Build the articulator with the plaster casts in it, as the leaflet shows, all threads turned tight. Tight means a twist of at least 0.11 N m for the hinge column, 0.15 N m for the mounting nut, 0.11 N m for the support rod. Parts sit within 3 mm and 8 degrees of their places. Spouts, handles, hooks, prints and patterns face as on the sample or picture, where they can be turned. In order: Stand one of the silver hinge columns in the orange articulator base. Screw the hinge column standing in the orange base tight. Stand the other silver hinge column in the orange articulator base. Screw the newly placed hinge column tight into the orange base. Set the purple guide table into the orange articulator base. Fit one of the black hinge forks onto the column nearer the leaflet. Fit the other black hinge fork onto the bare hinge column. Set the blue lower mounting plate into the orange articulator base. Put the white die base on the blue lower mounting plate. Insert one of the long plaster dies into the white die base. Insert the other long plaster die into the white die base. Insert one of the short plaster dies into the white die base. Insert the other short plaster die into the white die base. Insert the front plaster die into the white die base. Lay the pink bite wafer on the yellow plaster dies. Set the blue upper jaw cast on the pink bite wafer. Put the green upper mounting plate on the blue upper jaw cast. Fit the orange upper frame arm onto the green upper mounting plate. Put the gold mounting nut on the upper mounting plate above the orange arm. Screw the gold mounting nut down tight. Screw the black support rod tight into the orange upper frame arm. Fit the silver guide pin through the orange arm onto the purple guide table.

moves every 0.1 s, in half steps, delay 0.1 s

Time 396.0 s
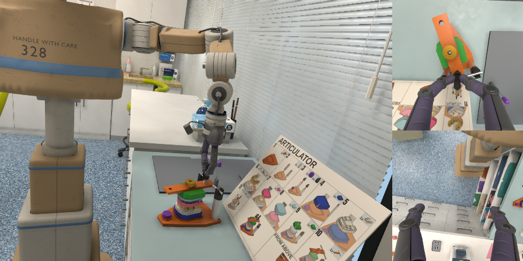C517 R362520419500600500594500533126t500426646i500574647e308451425 L522588440500600500472500596006t500511645i500488646e519498490

L498512502
L498508502
L498504502
L498502502500504500500
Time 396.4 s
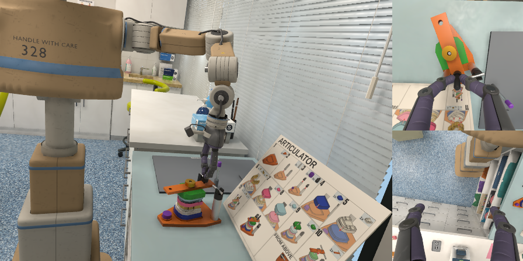C517 R362520419500600500594500533126t500426646i500574647e308451425 L522590440497600499473500596006t500511645i500488646e519499490

L498500502500528500500
L497498504500556498500t500487494i500519491
L499498504498586498500t500484492i500523488
L502498502500606500500t500481490i500527485e490482483
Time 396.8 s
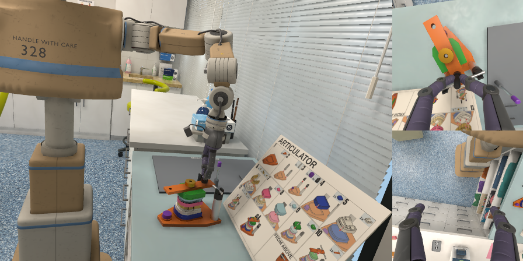C517 R362520419500600500594500533126t500426646i500574647e308451425 L521591440497600499485500599006t500511645i500488646e518499490

L502498502500618500500t500479488i500530482
L502496502500622500500t500477487i500534479e490492483
L500496502500622500500t500474485i500537475
L500498502500622498500t500474484i500538474e494500487
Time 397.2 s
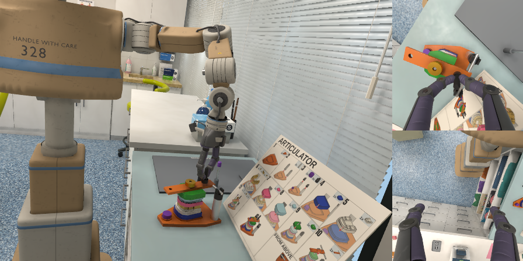C517 R362520419500600500594500533126t500426646i500574647e308451425 L522591440497600501556501583005t500510645i500488645e517496488

L500496502498620498500
L498498502500618500500e495500491
L498496502500620500500
L498496502500618500500e497502494
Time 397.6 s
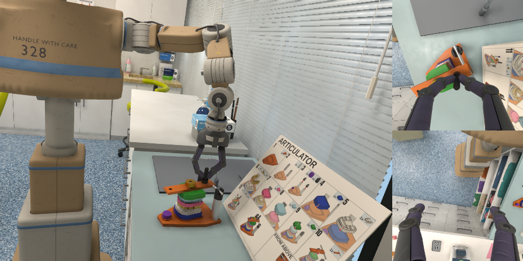C517 R362520419500600500594500533126t500426646i500574647e308451425 L522591440499600503599501513004t500509645i500488645e516496486

L496496501500618498500
L496498501500618498500e500504498
L496498501500618500500e502510500
L498496502500620500500
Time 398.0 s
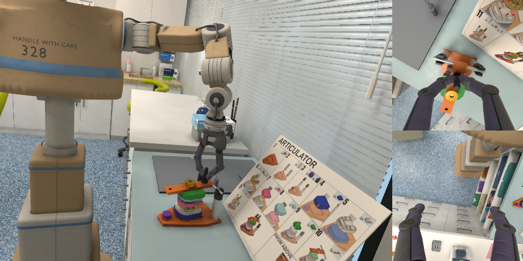C517 R362520419500600500594500533126t500426646i500574647e308451425 L522591440502600503576501435004t500509645i500489645e516495486

L498496502498622500500
L496496501498622500500e501500504
L496496501500620500500
L496498501500620498500e502506502
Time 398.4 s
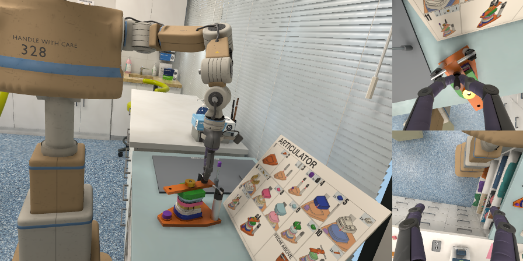C517 R362520419500600500594500533126t500426646i500574647e308450425 L522591440503600501502500400004t500509645i500489645e517495488

L496498503500620498500
L497496504500616500500e503506504
L497496504500604500500
L499498504500578500500
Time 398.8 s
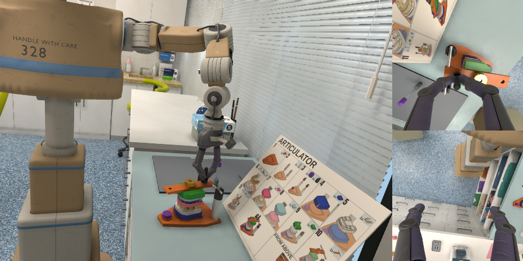C517 R362520419500600500594500533126t500426646i500574647e308450425 L522591440502600498420501440004t500510645i500489645e518496489

L499496504500546500500
L499496504500518500500
hold
hold
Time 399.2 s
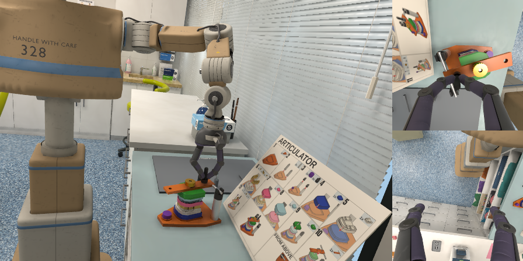C517 R362520419500600500594500533126t500426646i500574647e308450425 L521591440501600498404501473004t500510645i500489645e518495489

L499498504500500500500t500486493i500521489
Lt500499500i500501500
Lt500502500i500498500
Lt500503500i500497500
L500498502
hold
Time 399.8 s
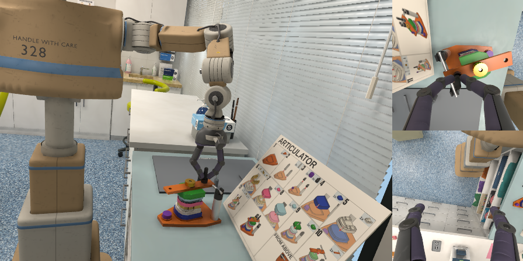C517 R362520419500600500594500533126t500426646i500574647e308450425 L522591440501600498404501473010t500513645i500487645e518495490

L498496502500484500500i500501500
L498496502504456503500t500499499i500501500
L498496502504424503500
L496496501502396502500t500498499
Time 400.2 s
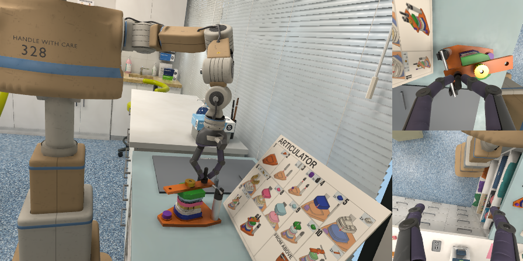C517 R362520419500600500594500533126t500426646i500574647e308450425 L522591440501600499408500461012t500514645i500486645e518496489

L498496502500382500500
L497496504500374500500t500499500
L496496503500376500500
L496496501500374500500
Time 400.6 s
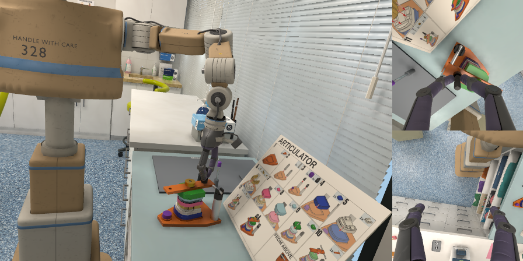C517 R362520419500600500594500533126t500426646i500574647e308450425 L522591440501600500453500412010t500513644i500486646e518499489

L496496501500376500500e497502494
L498496502500376500500
L496496501500374500500e499496494
L496496503500374500500
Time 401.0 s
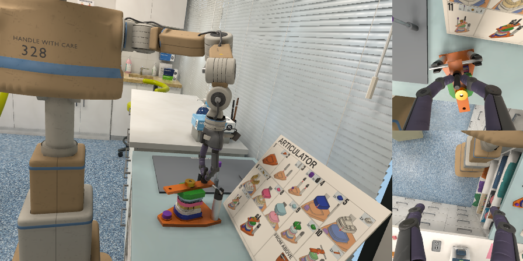C517 R362520419500600500594500533126t500426646i500574647e308451425 L522591440500600500549500413011t500513645i500486646e518501489

L496496501500374500500e499496494
L497496504500374500500
L498496502500374500500e497498494
L497496504500372502500e497496496
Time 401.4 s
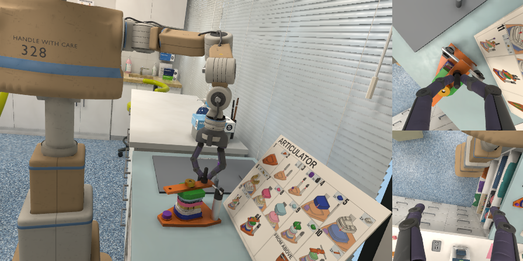C517 R362520419500600500594500533126t500426646i500574647e308450425 L522591440500600500596500471011t500513645i500486646e518501489

L496496501500372502500
L498496502500374500500e499500496
L497496504500372500500
L496494503500372500500e498498498
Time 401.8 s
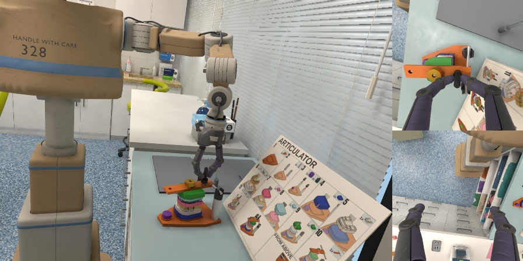C517 R362520419500600500594500533126t500426646i500574647e308451425 L522591440500600500576500565011t500513645i500486646e518501489

L496496503500372500500
L496496501500376500500e497494494
L498496502500374500500
L498496502500376500500e495498493
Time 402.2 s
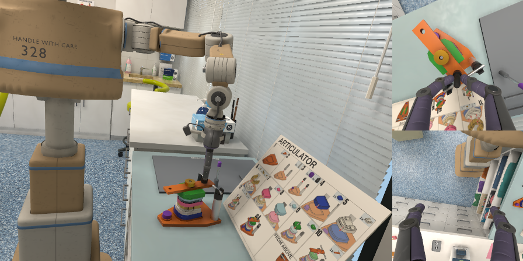C517 R362520419500600500594500533126t500426646i500574647e308451425 L522591440500600500496500600011t500513645i500486646e519501490

L497498504500386502500
L496496501500404500500
L496496503500434500500
L496496501500468500500
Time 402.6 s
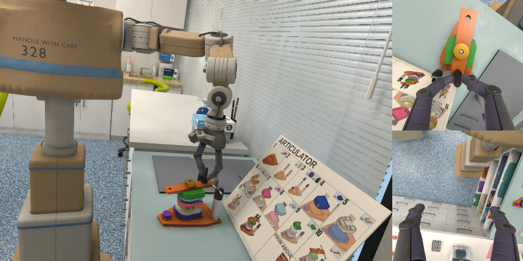C517 R362520419500600500594500533126t500426646i500574647e308451425 L522591440500600500426500568011t500513645i500486646e519501490

hold
hold
hold
Lt500503501i500503501
hold
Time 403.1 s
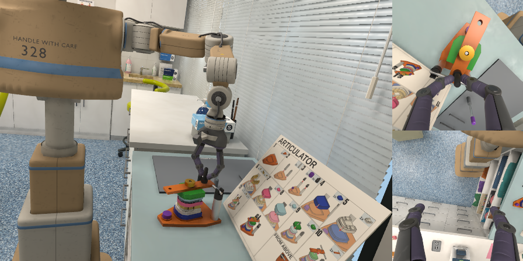C517 R362520419500600500594500533126t500426646i500574647e308451425 L522591440500600500418500557011t500514645i500486646e519502490

Lt500502501i500499500
Lt500493498i500509496
Lt500485494i500520490
Lt500480491i500528485
Li500526486
L496496499i500526486
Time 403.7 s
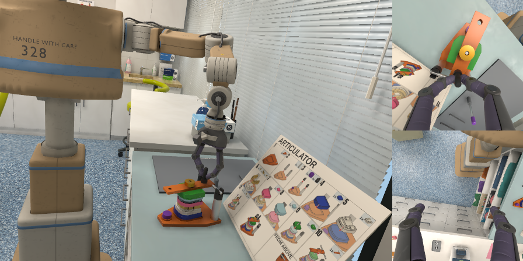C517 R362520419500600500594500533126t500426646i500574647e308451425 L522591440500600500418500557006t500512645i500489645e519502490

L496496499500516500500
L496496501500544500500t500482491
L498498502498576500500e495484493
L498498502498604500500
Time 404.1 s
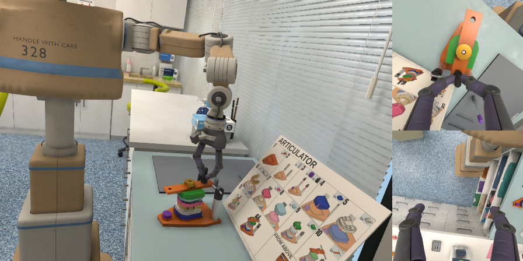C517 R362520419500600500594500533126t500426646i500574647e308451425 L522591440499600500430500572006t500512645i500489645e519502490

L496498499500620498500
L496498499500626498500
L498498500500628500500
L498498502500626500500
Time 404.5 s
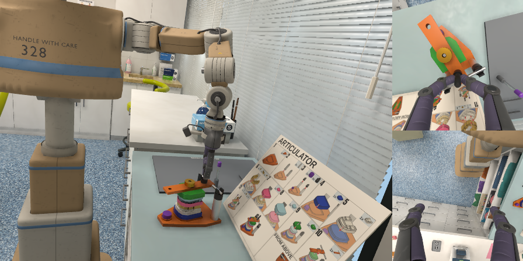C517 R362520419500600500594500533126t500426646i500574647e308451425 L522591440500600500495500600006t500512645i500489645e518498489

L498498502500628500500
L498498502500626500500
L498498502500628500500e497500494
L498498502498626498500
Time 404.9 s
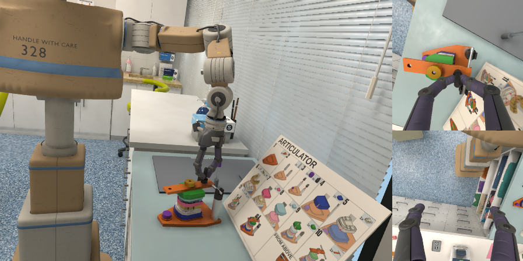C517 R362520419500600500594500533126t500426646i500574647e308451425 L522591440499600501582500558006t500511645i500489645e517496488

L500498502498624500500e497504494
L500498502500626500500
L498498502500626498500e497502494
L498498502498626498500e498504498
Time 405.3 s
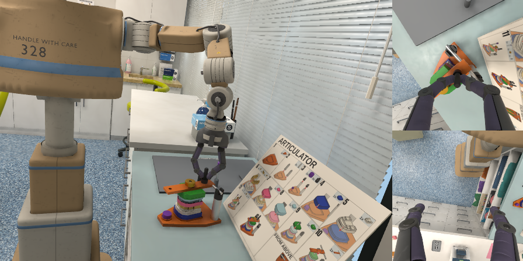C517 R362520419500600500594500533126t500426646i500574647e308450425 L522591440499600501597501474005t500511645i500489645e517496487

L500498502500628500500
L500498502500626500500e499502496
L500498502500628498500
L500498502498626500500e499506496
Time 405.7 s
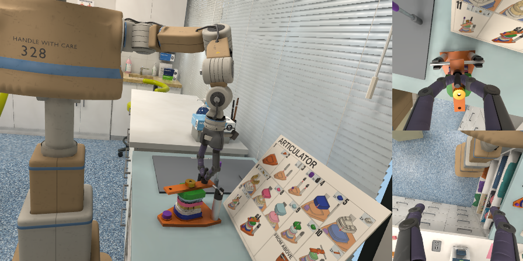C517 R362520419500600500594500533126t500426646i500574647e308451425 L522591440500600500541500409006t500511645i500489645e517496487

L500498502500626500500
L500498502498628500500e500504500
L498498502498624500500
L498498502500624500500e500506498
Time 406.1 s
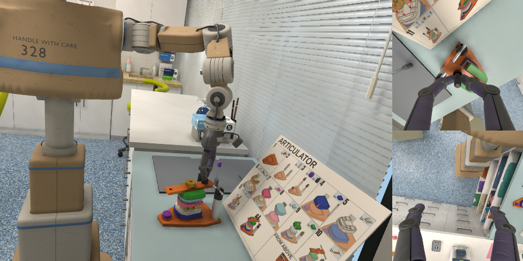C517 R362520419500600500594500533126t500426646i500574647e308451425 L522591440500600500455500411006t500511645i500489645e517496488

L498498502500616500500
L498498502500598500500
L498498502498564500500
L498498502498534500500
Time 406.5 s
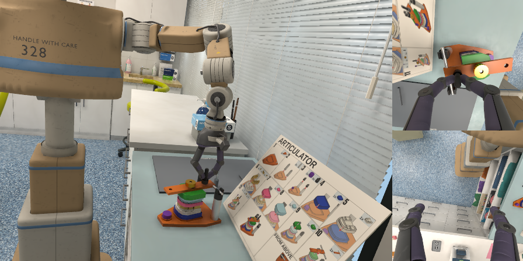C517 R362520419500600500594500533126t500426646i500574647e308451425 L522591440500600500406500465005t500511645i500489645e517496488

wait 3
Lt500491496i500514494
Lt500501500i500501500
Lt500502500i500498500
Lt500502500i500498500
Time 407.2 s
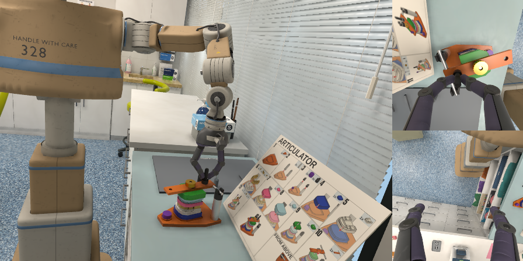C517 R362520419500600500594500533126t500426646i500574647e308451425 L522591440500600499404500474007t500512645i500489645e517495488

hold
hold
L496496501500484500500
L496496501500456500500
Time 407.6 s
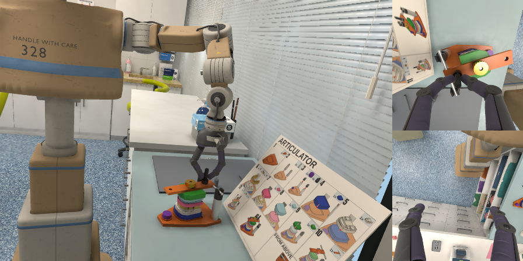C517 R362520419500600500594500533126t500426646i500574647e308451425 L522592439500600499404500473011t500514645i500487646e517495488

L498496502500422500500
L497496504500396500500
L498496502500382500500
L498496502502376500500
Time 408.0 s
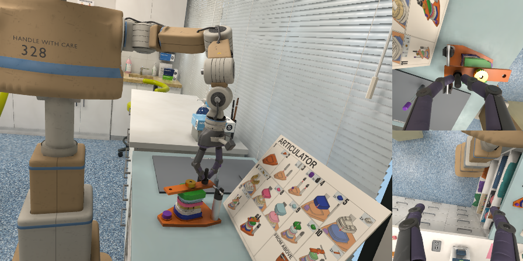C517 R362520419500600500594500533126t500426646i500574647e308451425 L522591439500600499420500440011t500514645i500486646e518497489

L498496502502374500500
L496496501500374500500
L497498504500374500500e500506498
L497498504500374500500
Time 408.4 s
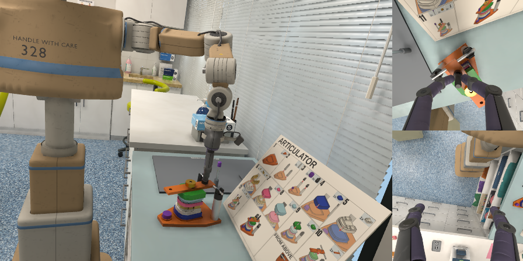C517 R362520419500600500594500533126t500426646i500574647e308451425 L522591439500600500506500400012t500515645i500486646e518501489

L496496501500376500500e497498494
L498496502500372500500
L498496502500372500500e493494491
L498496502502372500500
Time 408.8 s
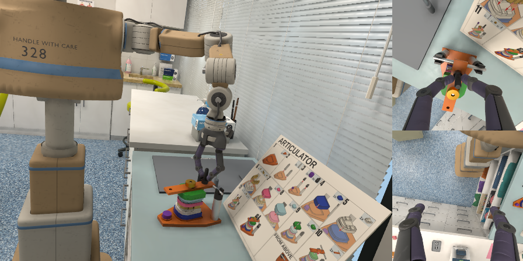C517 R362520419500600500594500533126t500426646i500574647e308451426 L522591439500600500581500441012t500515645i500486646e518501489

L496494499500372500500e495496491
L496498503500372500500
L498496502500374500500e501498496
L498496502500374502500
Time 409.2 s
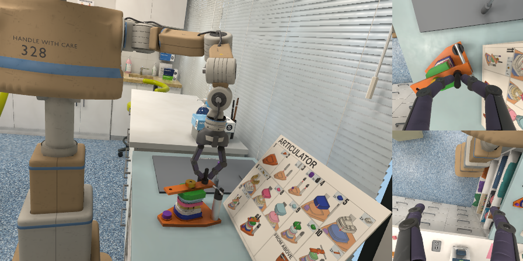C517 R362520419500600500594500533126t500426646i500574647e308451425 L522591439500600500596500527012t500514645i500486646e518501489

L498496502500374500500e495496493
L497498504500374500500
L496496501500374500500e499498496
L498496502500372500500
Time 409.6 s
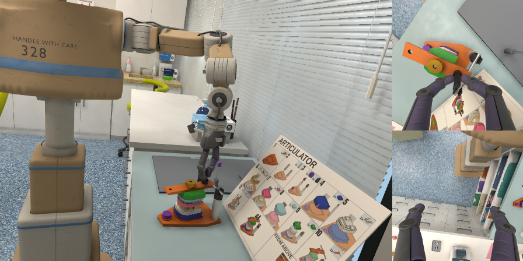C517 R362520419500600500594500533126t500426646i500574647e308451425 L522591439500600500541500591012t500514645i500486646e518501489

L498496502500372500500e499502496
L497496504500374500500e497498496
L496496501500386500500
L496494501500406500500
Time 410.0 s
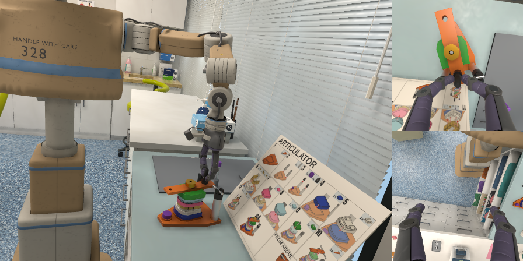C517 R362520419500600500594500533126t500426646i500574647e308451425 L522591439500600500454500589012t500514645i500486646e518501489

L498498502500434500500
L498496502500468500500
hold
hold
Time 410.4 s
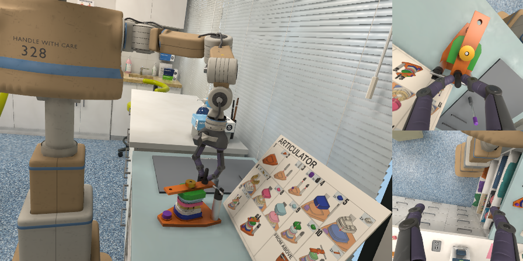C517 R362520419500600500594500533126t500426646i500574647e308451425 L522591439500600500418500557012t500514645i500486646e518502489

hold
Lt500497501i500503501
hold
Lt500499501i500500501
Lt500495497i500509496
Lt500488493i500519490
Lt500485492i500523488
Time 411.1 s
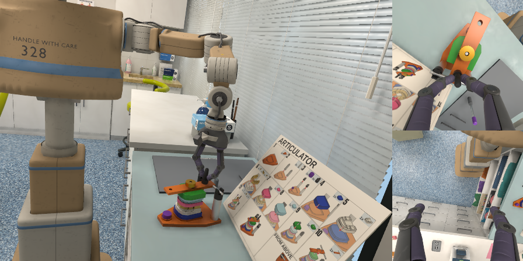C517 R362520419500600500594500533126t500426646i500574647e308451425 L522591439500600500418500557008t500513646i500488646e518502489

L498498502498516500500t500484492i500523487
L496498501498544500500t500484492i500524487
L496496503500576500500t500482491i500526486e495486491
L496498501500604500500
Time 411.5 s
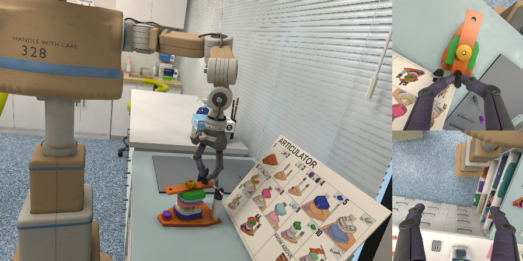C517 R362520419500600500594500533126t500426646i500574647e308451425 L522591439500600499430500572006t500512645i500489645e518502489

L498498502500620500500t500483492
L498496502500628498500
L498498502500626498500e493480489
L498498502500628500500
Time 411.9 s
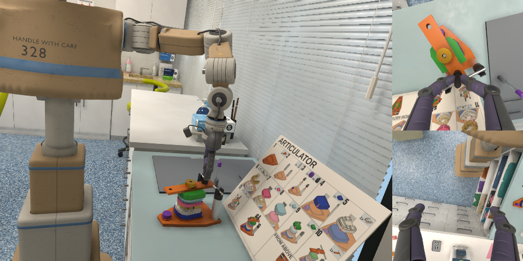C517 R362520419500600500594500533126t500426646i500574647e308451425 L522591439500600500495500600006t500511645i500489645e518499488

L498498502500626500500
L498498502500626500500e497498494
L498498502500628500500e499504496
L497498504500626500500
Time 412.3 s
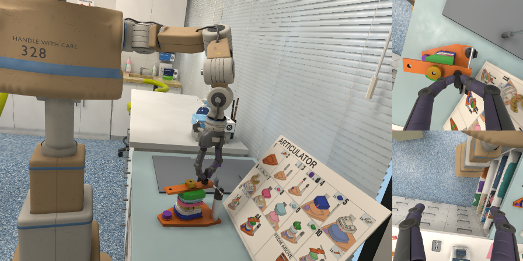C517 R362520419500600500594500533126t500426646i500574647e308451425 L522591439500600500582500558006t500511645i500489645e517496487

L497498504500624500500e499502496
L498498502498626500500
L498498502498624500500e499504496
L498498502498628498500e497506494
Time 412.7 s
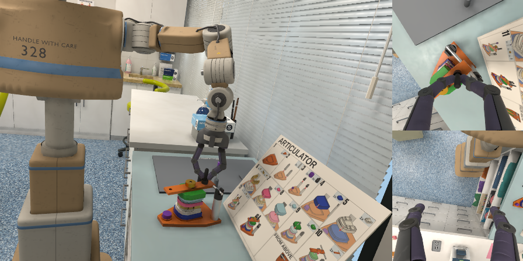C517 R362520419500600500594500533126t500426646i500574647e308451425 L522591439499600500597501474006t500511645i500489645e517496487

L498498502500628498500
L498498502500626498500e497502494
L498498502500626500500
L497498504500626500500e500508498
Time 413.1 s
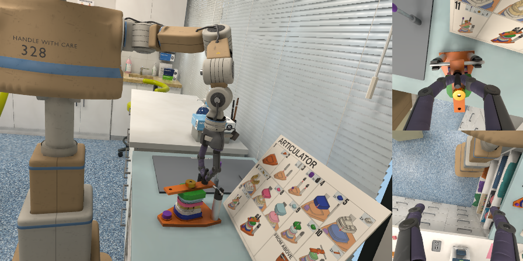C517 R362520419500600500594500533126t500426646i500574647e308451425 L522592439500600500541500409006t500511645i500489645e517496487

L498498502500628500500
L498498502498626500500e500502500
L498498502498626500500
L497498504500624500500e499504496
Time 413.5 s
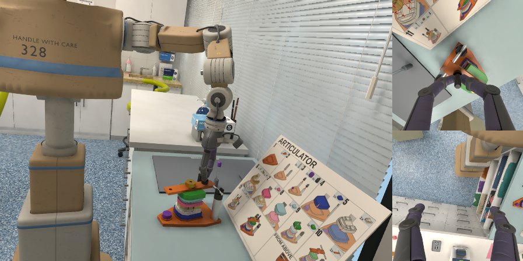C517 R362520419500600500594500533126t500426646i500574647e308450425 L522592439500600500455500411006t500511645i500489645e517496487

L498498502500616500500
L498498502500596500500
L498498502498568500500
L498498502498532500500
